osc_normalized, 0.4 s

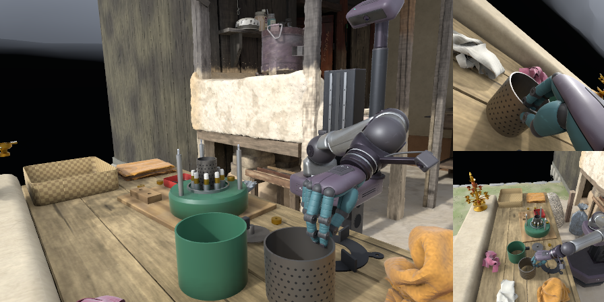R 695 407 97, 35 -7 -93, 92 -16 36, 0, tips 15 41 123, 24 52 125, 7 52 125, -9 40 59, -21 40 54. Base. Camera 1136 675 347, -64 -74 -19, -75 66 -4

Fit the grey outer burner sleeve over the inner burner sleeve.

[-0.054, -0.156, 0.552, -0.001, 0.002, -0.014, 1.00, 0.000, 0.000, 0.000, 0.000, 0.000, 0.000, 0.000, 0.000, 0.000, -0.006, 0.004, -0.002, -0.003, 0.006, -0.011, 0.000, 0.000, 0.000]
